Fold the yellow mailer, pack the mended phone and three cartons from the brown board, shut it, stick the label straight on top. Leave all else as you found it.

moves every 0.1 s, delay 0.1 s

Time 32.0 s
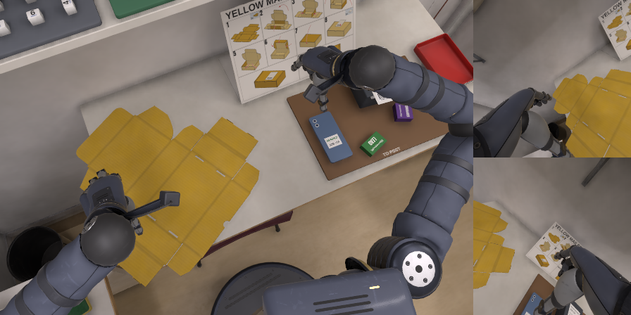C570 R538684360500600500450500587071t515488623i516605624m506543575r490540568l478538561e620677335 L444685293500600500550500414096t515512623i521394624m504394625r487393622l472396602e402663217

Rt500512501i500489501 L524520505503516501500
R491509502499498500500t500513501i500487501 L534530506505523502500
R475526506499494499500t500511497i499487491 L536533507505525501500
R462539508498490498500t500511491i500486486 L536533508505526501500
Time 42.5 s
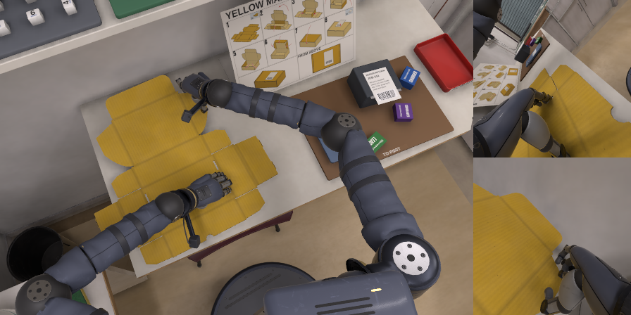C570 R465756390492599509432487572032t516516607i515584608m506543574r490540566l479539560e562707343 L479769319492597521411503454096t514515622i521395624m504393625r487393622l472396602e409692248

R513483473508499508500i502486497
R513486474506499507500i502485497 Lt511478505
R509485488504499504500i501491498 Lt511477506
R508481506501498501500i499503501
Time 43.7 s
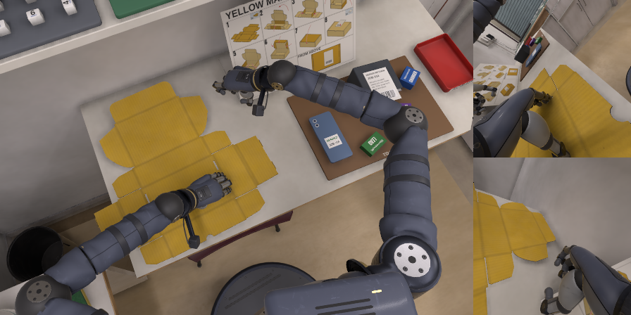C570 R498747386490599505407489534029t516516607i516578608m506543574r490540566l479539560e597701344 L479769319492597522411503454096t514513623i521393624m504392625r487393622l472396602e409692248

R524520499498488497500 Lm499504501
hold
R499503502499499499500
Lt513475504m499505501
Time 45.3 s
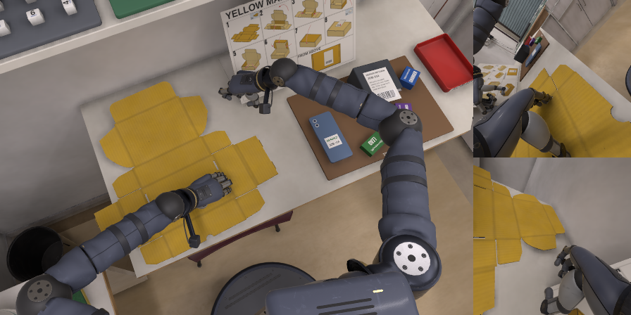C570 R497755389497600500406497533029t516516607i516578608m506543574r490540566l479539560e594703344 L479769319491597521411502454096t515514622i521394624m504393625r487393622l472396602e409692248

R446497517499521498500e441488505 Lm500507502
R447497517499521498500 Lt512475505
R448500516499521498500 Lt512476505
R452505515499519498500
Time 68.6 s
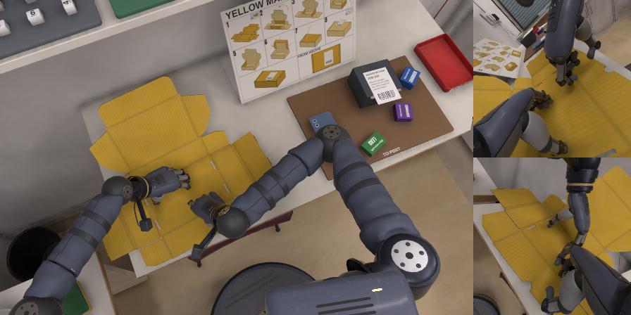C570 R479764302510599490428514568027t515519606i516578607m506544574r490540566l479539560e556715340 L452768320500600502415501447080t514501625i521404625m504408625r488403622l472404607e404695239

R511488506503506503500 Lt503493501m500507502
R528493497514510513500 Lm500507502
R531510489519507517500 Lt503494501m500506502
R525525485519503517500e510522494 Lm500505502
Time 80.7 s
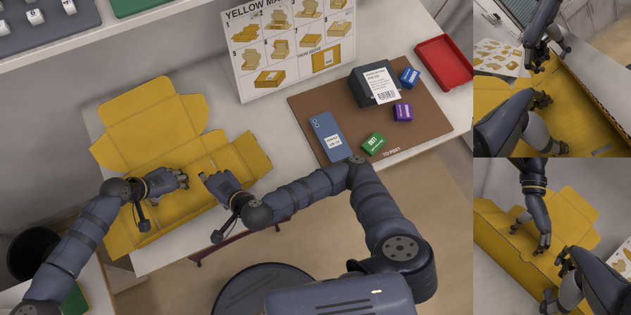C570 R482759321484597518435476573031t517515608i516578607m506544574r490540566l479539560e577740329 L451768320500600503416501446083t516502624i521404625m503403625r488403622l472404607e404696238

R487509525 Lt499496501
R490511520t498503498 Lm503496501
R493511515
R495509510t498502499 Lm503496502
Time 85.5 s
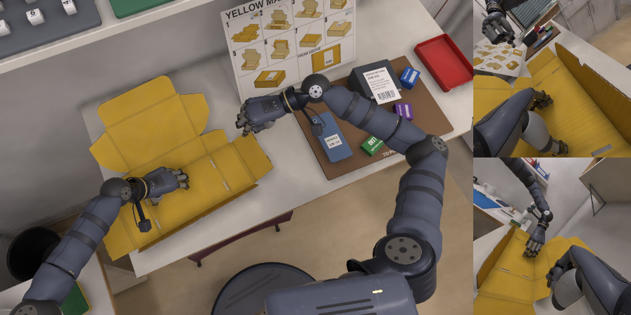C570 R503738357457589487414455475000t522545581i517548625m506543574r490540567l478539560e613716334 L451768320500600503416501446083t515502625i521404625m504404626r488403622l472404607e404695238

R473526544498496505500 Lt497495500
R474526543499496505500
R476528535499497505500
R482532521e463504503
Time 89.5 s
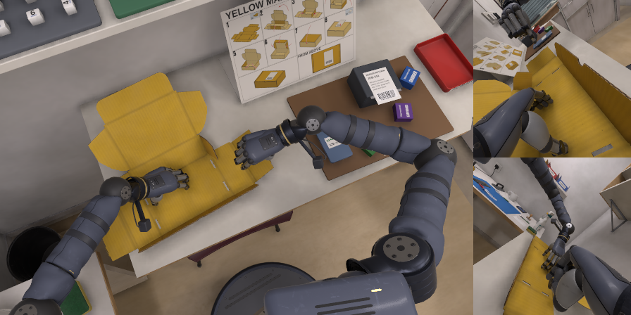C570 R506743332456590491421457457000t521544580i517548625m506543574r490540567l478539560e618716331 L451768320500600502416501446083t515502625i521405625m504404625r488403622l472404607e404695238

R525511468504495501500
R514521482502497500500
R505531494
R500535500 Lt499494500
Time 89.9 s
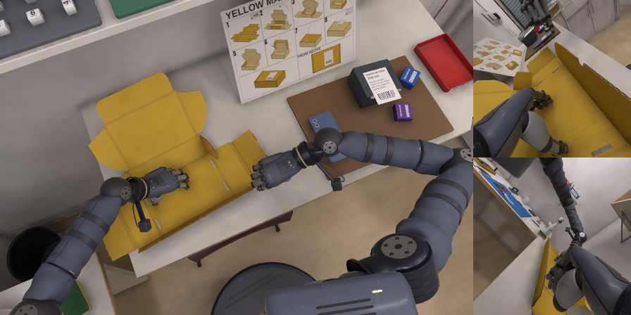C570 R515750320456589494424459450000t521544580i517548625m506543574r490540567l478539560e630713324 L451768320500600502416501446083t515502625i521405625m504404625r488403622l472404607e404696238

R496530506
R487517520 Lm502500502
R480507531500500500500e477513512 Lt499494501
R479502531e476510513
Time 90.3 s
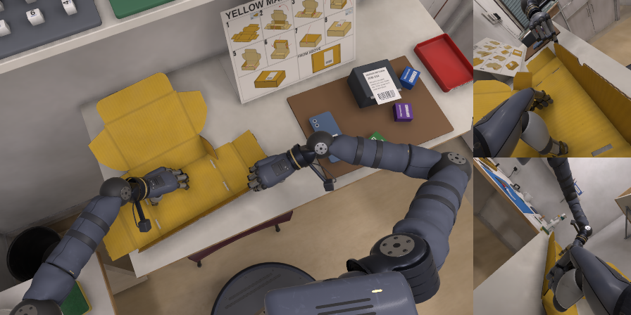C570 R512760325456589493424458450000t521544580i517548625m506543574r490540567l478539560e627719323 L451768320500600503416501446083t515502624i521405625m504404625r488403622l472404607e404696238

R480502526e478508512 Lt499493501
R480501521498500499500
R478500516496500498500i500499500 Lm503500502
R477499510496500497500
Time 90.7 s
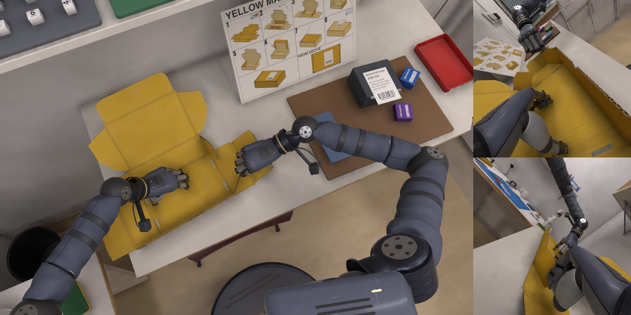C570 R503760334456590491424458451000t521544580i517547624m506543574r490540567l478539560e616723329 L451768320500600502416501446083t515502624i521405625m504404625r488403622l472404607e404696238

R476497503496500498500i500501500 Lt499492501
R476495498496501498500 Lt499492501
R477495494496501498500i500502501
R478499489496500498500
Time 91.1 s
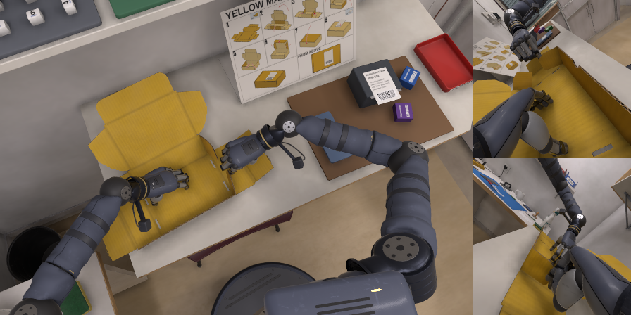C570 R493758334460590486422458454000t521543580i518545623m506543574r490540567l478539560e606725333 L451768320500600502416501446083t515502624i521405625m504404625r488403622l472404607e404696238

R479503486496500498500
R481507485496500498500i499504501 Lt499492501m502500502
R485509483496500498500e488503502
R489509481496500498500i499504501
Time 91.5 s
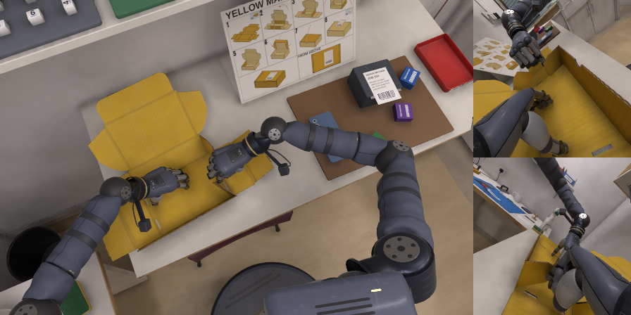C570 R485759327463591480421458456000t521543580i518546624m506543574r490540567l478539560e598727334 L451768320500600502416501446083t515502624i521405625m504404625r488403622l472404607e404696238

R492509482496500498500
R496509483495500497500 Lt499491501
R498507487496500498500i499505502
R499504494
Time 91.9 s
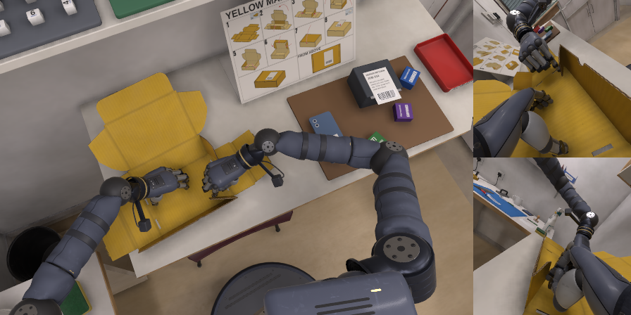C570 R483763318466591475419458459000t521543580i517546624m506543574r490540567l478539560e595729334 L451768320500600502416501446083t515502624i521405625m504404625r488403622l472404607e404696238

R500500504500500500500i499505501
R502493519503500501500 Lm502501502
R504489528504500502500
R502492520i500500501
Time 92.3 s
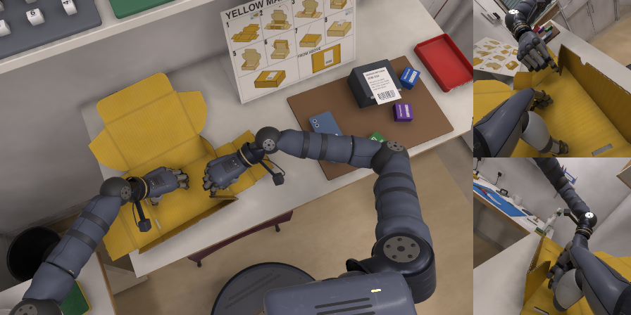C570 R483761322465591477420458458000t521544580i517551625m506543574r490540567l478539560e596728334 L451768320500600502416501446083t515502624i521405625m504403625r488403622l472404607e404696239

Ri500498500
R499501501500500500500
hold
R499502502i500497499
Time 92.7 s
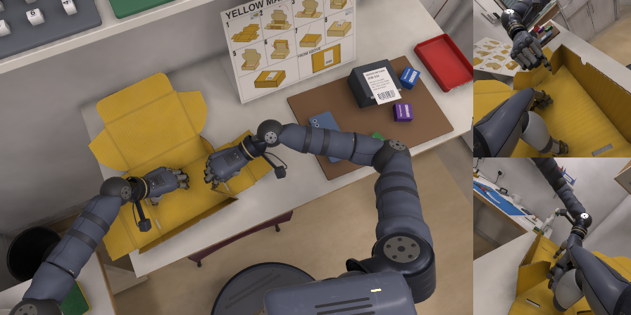C570 R484759325464591478420458457000t521544580i517550625m506543574r490540567l478539560e596727335 L451768320500600502416501446083t515502624i521405625m504404625r488403622l472404607e404696239

L499501502500500500500
Ri500499500
hold
Lt500499500m499500499
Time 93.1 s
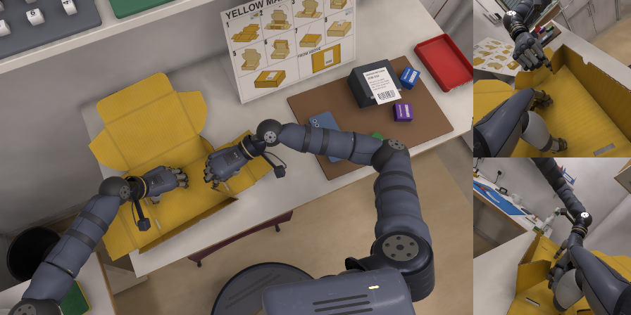C570 R484760326464591478420458457000t521544580i517547624m506543574r490540567l478539560e596728335 L450768321500600503416502446077t515496625i521405625m506404627r488403622l472404607e404696238

Lt500501500m498500499
L500500500500500500500t501503500m498500499
Lt501504500m499500499
Lt501505499
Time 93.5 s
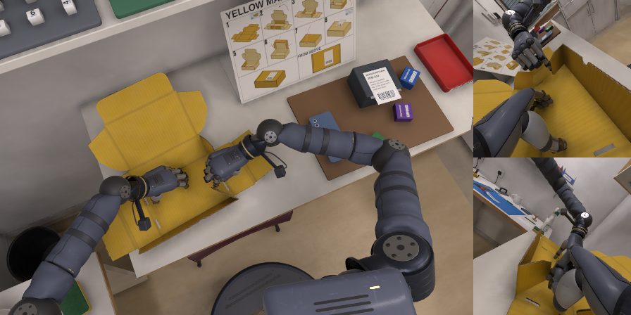C570 R484759326464591478420458457000t521544580i517547624m506543574r490540567l478539560e596727335 L450768321500600502416501446078t515497625i521405625m504404626r488403622l472404607e404696238

hold
Lt500503499i500499500m500499500
R507494506501500500500 Lt500504500i500498500m500498500r500498500l500497499
R517485516502500501500 Lt500503500i500498500
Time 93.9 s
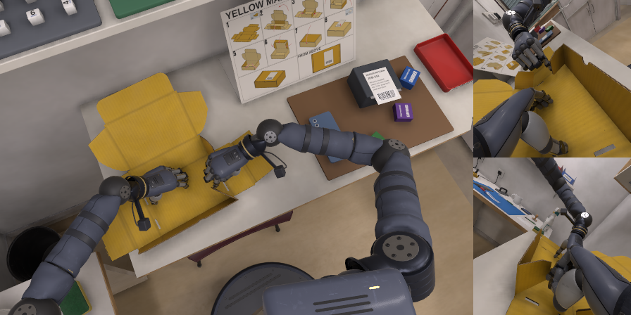C570 R484759326464591478420458457000t521544580i517547624m506543574r490540567l478539560e596727335 L450767321500600503416501446083t515502624i521404625m504404625r488403622l472404607e404696238

R524474517 L501496498497502501500
R527464508 L502490495496502502500m500499500
R522463508502501496500 L498479493
R514469516505502489500 L491467490
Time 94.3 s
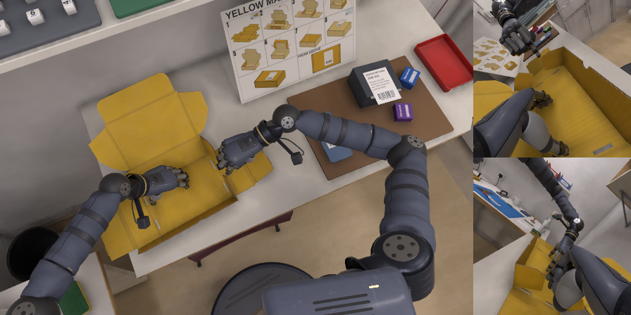C570 R494747332464591480420459457000t521544580i517547624m506543574r490540567l478539560e604722335 L451764319498600499415498447087t515504624i521402625m504402625r488401622l472401605e404694239

R508474522507503485500 L480461486
R506476524507504485500e493485509 L471463481500499499500e490483470
R504482518505503489500e491477510 L467464478e492485467
R502491508503501494500 L466464477500499499500e493487466
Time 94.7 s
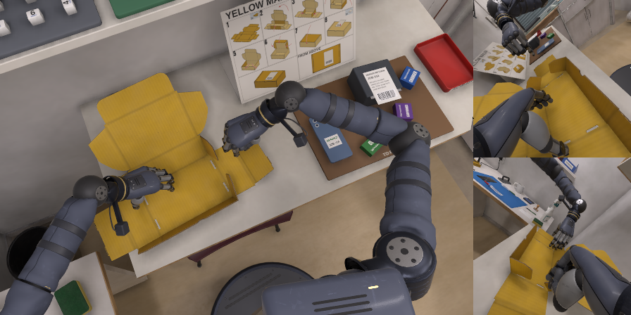C570 R499736341481598491412479458000t521544580i517547624m506543574r490540567l478539560e603712340 L441748312499600500416499446087t515504624i521402625m504402625r488401622l472401605e401687229

L476473484
L490488493
hold
hold
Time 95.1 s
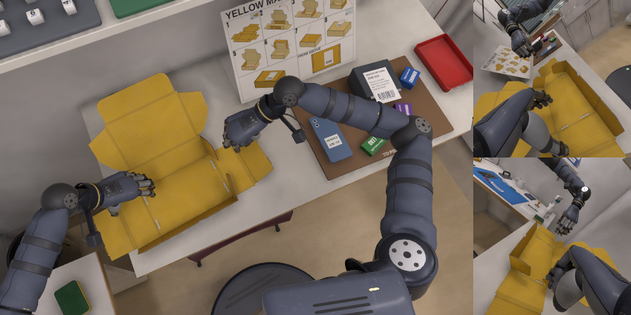C570 R499734342485599493411483458000t521544580i517547624m506543574r490540567l478539560e602707341 L433739306500600500416500446087t515504624i521402625m504402625r488401622l472401605e399683219

hold
hold
hold
R500500498
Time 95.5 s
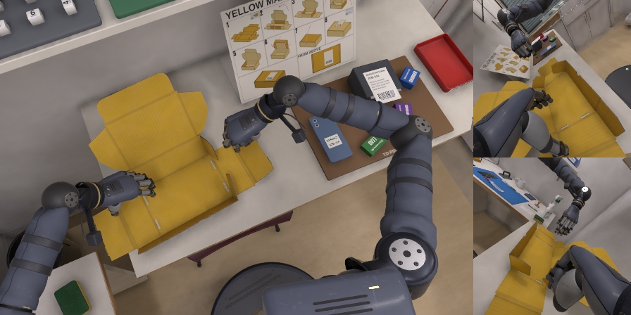C570 R499734342485599493411483458000t521544580i517547624m506543574r490540567l478539560e602707341 L433739307500600500416500446087t515504624i521402625m504402625r488401622l472401605e399683219

R501499497
hold
hold
hold
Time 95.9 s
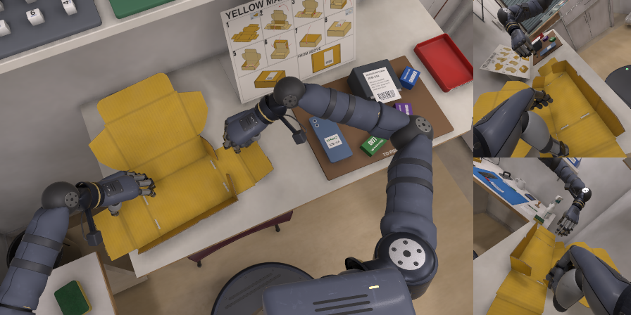C570 R499734342485599493411483458000t521544580i517547624m506543574r490540567l478539560e602707341 L433739307500600500416499446087t515504624i521402625m504402625r488401622l472401605e399683219

Rt500501501i499504501
Rt498498516i498522505m500503509r500500503
Rt496480537i497550501m498521531r499505523l500498511
Rt497450539i501571488m498558539r497538546l498513536
Rt496427513i505564479m498580523r497576539l494553543
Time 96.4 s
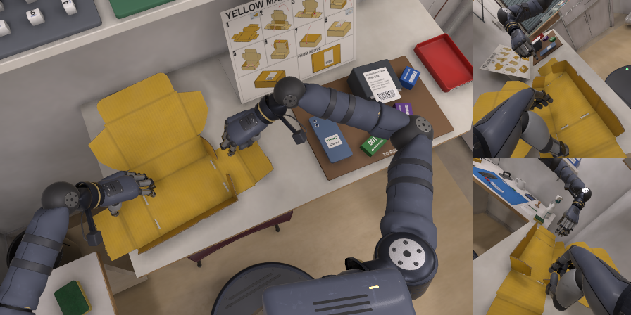C570 R499734342485599493411483458015t518535607i515579629m505553596r489541581l478537567e602707341 L433739307500600500416499446087t515504624i521402625m504402625r488401622l472401605e399683219

Rt496440493i504537480m499562504r499578515l491581516
Rt498466484i504514489m501530494l493568491
Rt500489491m501512495r501518493l498534482
Rt501496495r500511494l501511490
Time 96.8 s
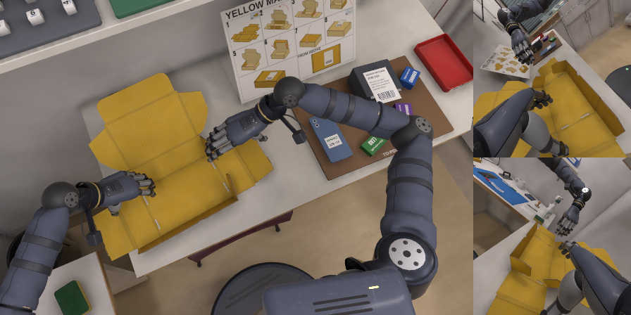C570 R499734342485599493411483458096t514466609i520629608m504625611r488622609l469616593e602707341 L433739307500600500416499446087t515504624i521402625m504402625r488401622l472401605e399683219

Rm500504498l501505495
Rr500505497 Lt500501500i499498500m500512499r500505500l500501500
Rl499503497 Lt500504500i497495500m500533489r500525496l501514504
Lt500506499i495493499m501549467r501549477l505543499
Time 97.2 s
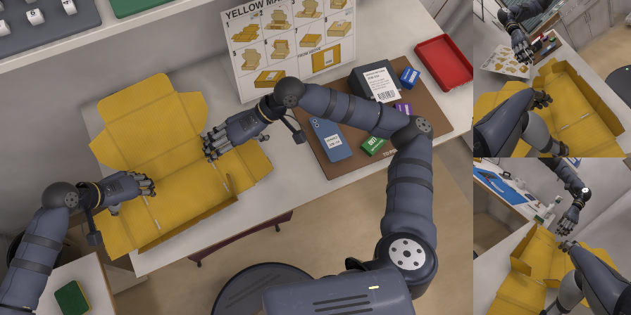C570 R499734342485599493411483458096t515464606i521629607m504630608r487631604l470623585e602707341 L433739307500600500416499446085t515505624i521401625m504409625r488405622l472402606e399683219

Lt500506499i495495499m502538457r502550453l507558475
Lm502520463r502531451l505543453
Lm501506481r501509469
Ll500499478
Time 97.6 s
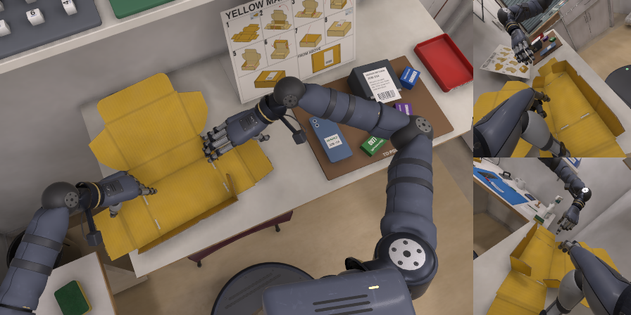C570 R499734342485599493411483458096t515464606i521629607m504630608r487631604l469625583e602707341 L433739307500600500416500446072t515512623i515395624m506455579r489460572l479464572e399683219

Lm500501497l501499495
Lr500500499l501500498
Lm500500499l500500498
Ll500500499
Ll500499499
R494500497500500499500t500506506i500492506m500492506r500493507l502494507 L494503496501500499500t500488502i500513502
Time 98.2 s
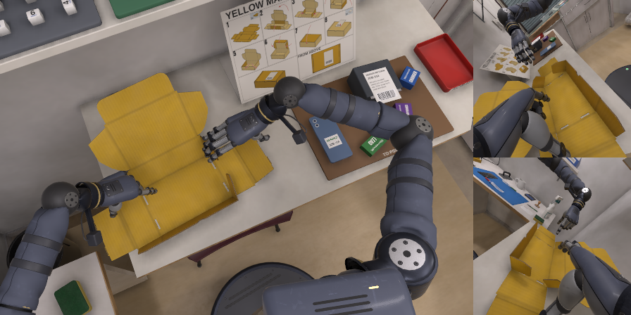C570 R499734342485599493411483458096t515464606i521629607m504630608r487631604l469625583e602707341 L433739307500600500416499446071t515512623i515395624m506457574r490460567l478462560e399683219

R480502491501500496500t500512510i500488510m500488510r500488510l503490511 L482508489501501498500t500484501i500518498
R469503486503499494500i500488509m500488509r500488510l502490511 L473512483501501497500t500486499i500516496
R464502485504499494500t500509506i500488508m500488508r500487509l501489510 L468513481501501497500t500491494i500512486
R466503486503500494500t500506504i500488508m500488508r500487508l500489509 L469513481502502498500t500491488i500510485
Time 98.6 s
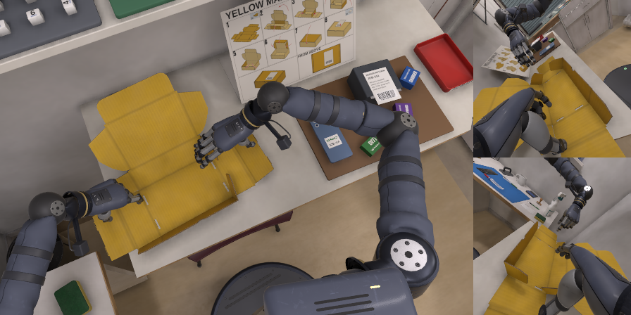C570 R490735338491599495410490457096t515474615i521617617m504618618r488619615l472615594e593707344 L425743301503600501415503447046t515496624i515414621m506457574r490460566l478461560e398686214

R468505486503500494500i500489506m500489506r500488506l500490507 L471513482502502498500t501489484i500503492
R472509488503499495500t500504502i500494503m500495503r500494503l500495504 L474515483501501498500t500495491i501502495e499503488
R478516491502499497500t500504502i500495502m500496501r500496501l500498501e474500500 L477518486501501498500t500497495i500500499e500504492
R484521494501499498500t500508504 L482520489t499498501i500504499m500500499r500500499l501500499
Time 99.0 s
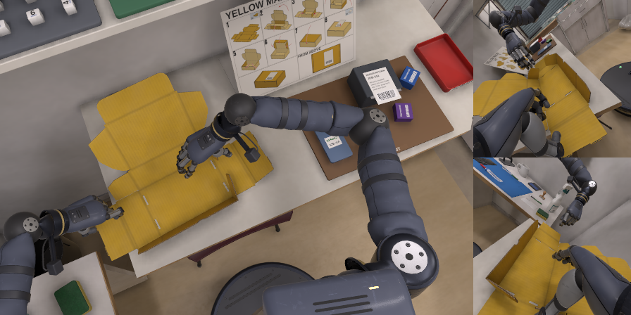C570 R477738332500600499410499456096t515481619i521603625m504607625r488607622l472603603e576705345 L412749294506600504414507449032t516486609i516421609m506457574r490460566l478461560e398689207

R489525495501499499500m500501500r500499500 L490523493500501499500t500499498i500501499m500499500l501500500
R493527496501499500500t500506501i500496501m500496501 L495523496t500497499i501504498m500500499l500500499
R494526498500498500500t500498499i500501500m500499500l500501499 L498523499t500493499i501507497m500500497r500500497l500500498
R495526499t500503501i500499500m500499500l500501500 L500523500t501500499i500499500m500500501r500500501l500500501
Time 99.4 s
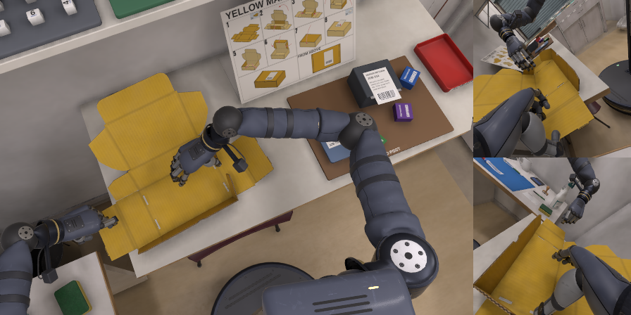C570 R473750330502600500411502454096t515489622i521601626m504605625r488605622l472603603e571709344 L408759291508600504414509450028t515483608i516425607m506456574r490460566l479461559e398693206

R497527498t500513504i500495502m500498501 L500523500m500500501r500500501l500500501
R499527499501500500500t500525505i500488503m500495501 L500518500t500504499m500500502
R500526500t500497499i500503499m499500500 L501509500
R501523500t500490498m500502499r500499500l500499501 Li500499500
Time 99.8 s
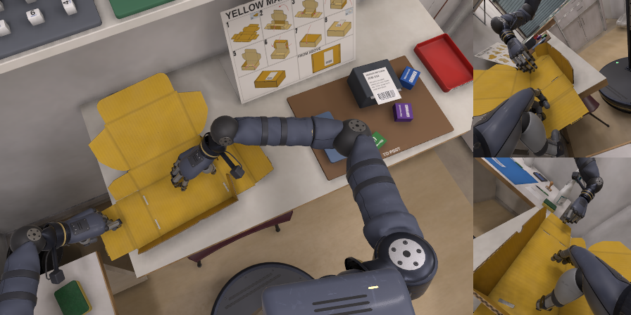C570 R471761330502600501412502453079t515503626i521595627m504601626r488605622l472604602e569715342 L408768291508600504414509450029t516484607i516423607m506457574r490460566l478461560e399697208

R501517500r500500499
R500512500r500500499e500503499
R500511500r500501500e499500500
R500513500e499504498
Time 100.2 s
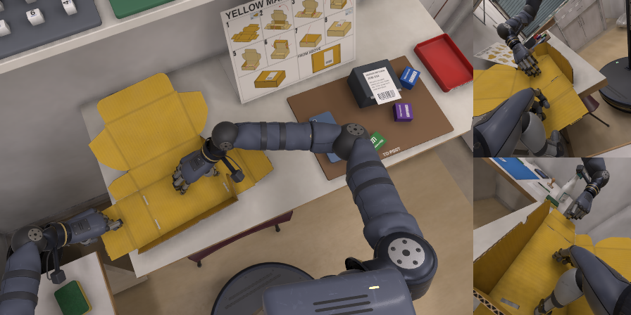C570 R471768330501600501412501453096t515489624i521604625m505603625r488605621l472602604e569718341 L408768291507600504414509450030t516484607i516422607m506457574r490460566l478461560e399697208

R501517500m499502501
R501518500m499503502
hold
R502517501m498505502
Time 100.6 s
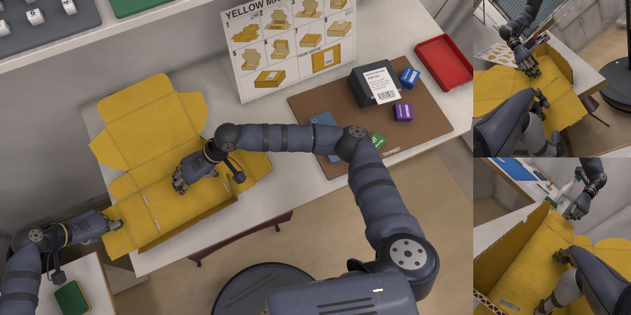C570 R471769329497600500412498453096t515488623i521604625m505601624r488605622l472602604e570719341 L409767290507600505414508450030t516484607i516422607m506457574r490460566l478461560e399697208

Rm498506502
Rt500502501m498506503
Rm498507503
hold
Rm497508502 L496502503
L495503504
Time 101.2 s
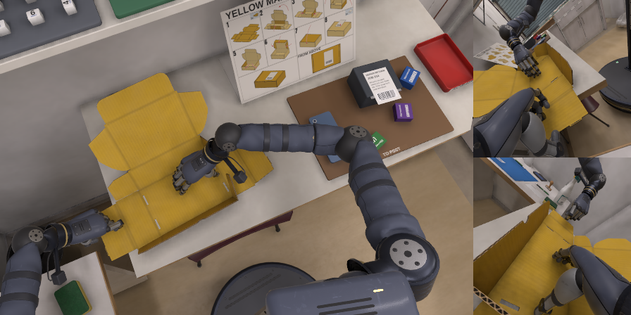C570 R471768329497600500412497453096t515489623i521604625m505602625r488605622l472602604e571719341 L409767290507600504414508450030t516484607i516422607m506457574r490460566l478461560e399697208

Rm497509501
hold
Rm497510500
hold
Rm497510500 L498505501
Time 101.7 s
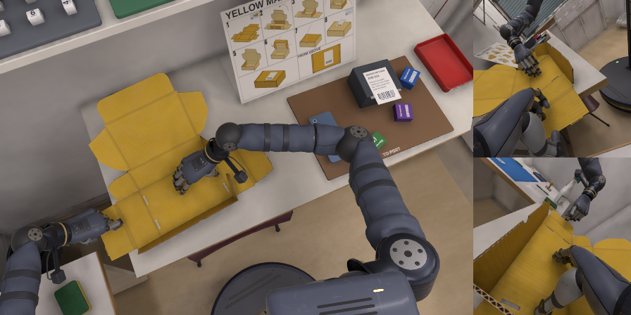C570 R471768329496600500412497453096t515489623i521604625m504602626r488605622l472602604e571719341 L408768291507600505414508450030t516484607i516422607m506457574r490460566l478461560e399697209

Rm497511500 L498513501
Rt501501500 L498516502
Rm496511500 L499513503
Rm496512500 L501508504e500499503
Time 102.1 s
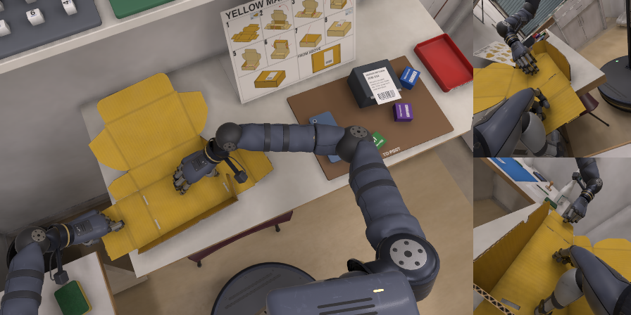C570 R471768329496600500412497453096t515490623i521604625m504603625r488605622l472602604e571719341 L408772291507600504414508450030t516484607i516422607m506457574r490460566l478461560e399699209

L504504505
L505502506
Rm496513499 L503502505
L502502504
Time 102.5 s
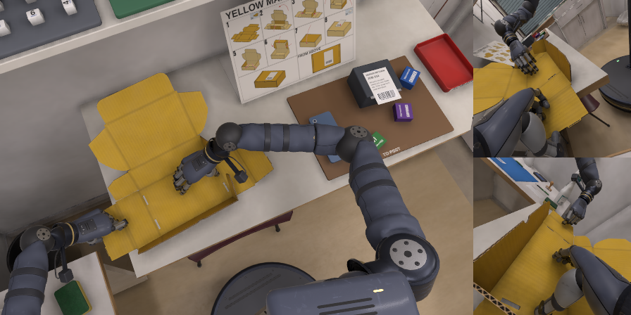C570 R471768329496600500412497453096t515490623i521604625m504603626r488605622l472602604e571720341 L410773292507600504414508450031t516486608i516423607m506457574r490460566l478461560e399699210

L501501504t500497499
Rm496513499 L502498504499500502500
L502495504497500504500t500496498i499499501
Rt501504500m498507500 L503492505496500507500
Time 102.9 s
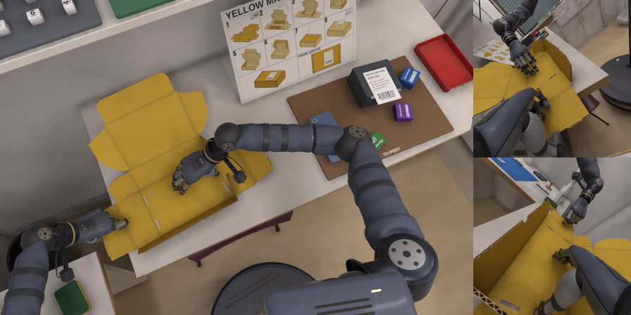C570 R471769329497600500412498453096t515488623i521604625m503609625r488605622l472602604e571720341 L410772292505600503414506449032t516486608i516422607m506457574r490460566l478461560e399698210

Rm498506500 L505490506494500510500t500496497
Rt501505501m499504501 L508488507492501512500t499495497
Rt501502502i500499501m500503501 L511486509491501514500i500501499
Rt500508503i500495502m501496501 L514486510491500516500e501480521
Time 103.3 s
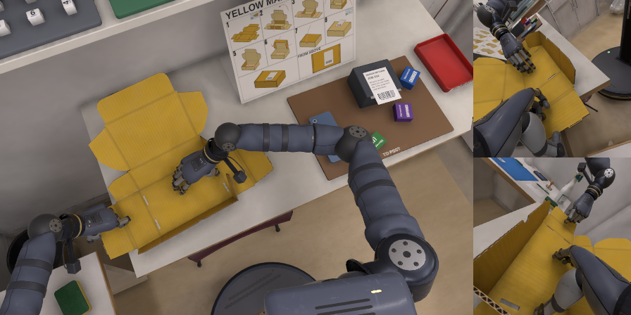C570 R471769330497600501412498453096t515488622i521604625m503610625r488605622l472602604e571719341 L411767293488599494414487450032t517486608i516421608m506457574r490460566l478461560e398693212

Rt500517503i500490503m501493501e494501499 L517488512491500516500t499494497e503479526
Rt500522503i500488503m501491501 L520491513490500516500t499494496
Rt500523505i500492502m501490502 L520494513490500517500
Rt500515504i500496501m501492502 L517494512491500514500t499495497
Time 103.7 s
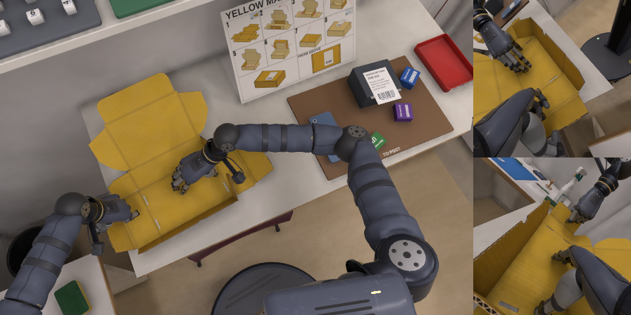C570 R470768329498600501411499454096t515491623i521599626m503607624r488605622l472602604e570719341 L416761296465591480421459453029t516483606i516422607m506457574r490460566l478461560e399685222

Rt500508502i500499500m501494502 L508490507494500508500t499497498
Rt500504501i500501500 L499484503500499500500
Rt500502501m501495502 L493480502507498490500t499501499
Rt500501500i500501500 L490480501511496483500t500504501
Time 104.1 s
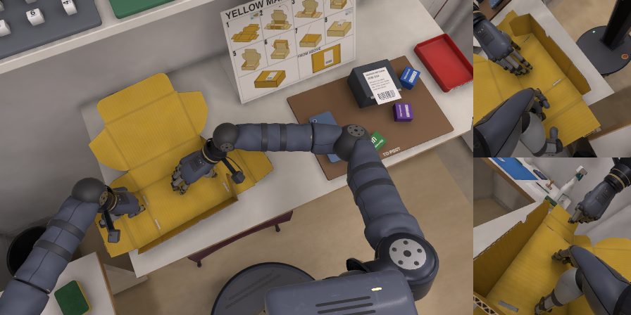C570 R470768329499600501411499454096t515493625i521601626m504608624r488605622l472602604e570719341 L419754298459588476425452455024t515479605i516422607m506457574r490460566l478461560e401681229

Rt500499500 L489481501513496480500t501505502
Ri500501500m500496502 L489481502513496480500e495508467
Rt500498500i500502500 L489482502513495480500e497508472
L489482502513496480500t500501500e498509476
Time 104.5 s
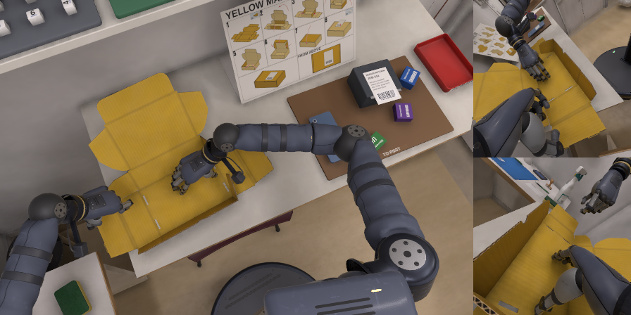C570 R470768329498600501411499454096t515492624i521601626m504608624r488605622l472602604e570719341 L416745298487599494419486444029t516483607i516422607m506457574r490460566l478461560e398684215

L489483501513496480500e500509478
L489483502513495480500
L489483502513495481500
L491487502510497484500
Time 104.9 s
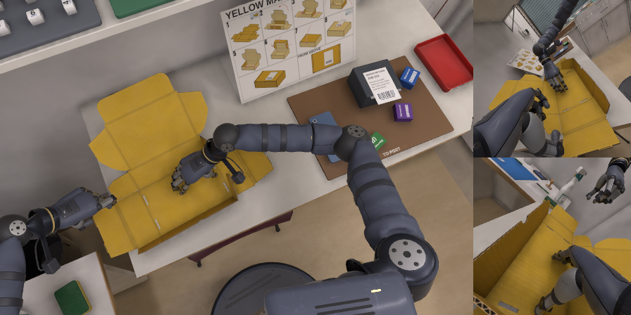C570 R470769329498600501411499454096t515492624i521601626m503607624r488605622l472602604e570719341 L413737299516598515424522439029t516484607i516422607m506457574r490460566l478461560e398687204

L495495502
L498500502501500498500
hold
hold
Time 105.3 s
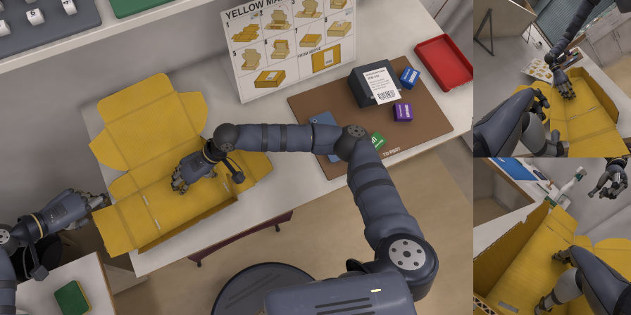C570 R470769329498600501411498454096t515492624i521601626m503607624r488605622l472602604e570719341 L412734299526594522428534440029t516484607i516422607m506457574r490460566l478461560e398690201

hold
hold
L500503503
hold
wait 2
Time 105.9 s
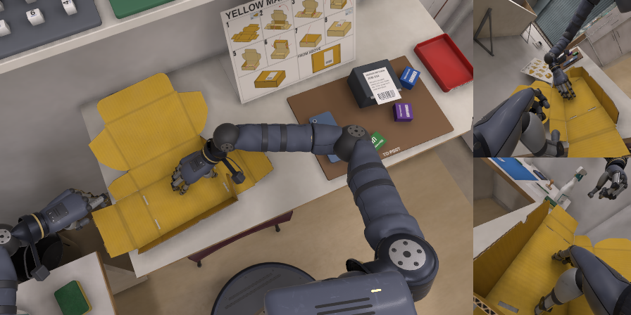C570 R470769329498600501411499454096t515492624i521601626m503607624r488605622l472602604e570719341 L412734299526594522428534440029t516484607i516422607m506457574r490460566l478461560e398690201

Lt503499501i500498502m500500501
Lt524486504i500483506m499498514r500500502l501500501
Lt545467498i501461505m498476543r499493531l500500513
Lt549447484i505445492m498425546r495454554l493481539
L499501502t528437470i508458488m499395511r492409537l484441539
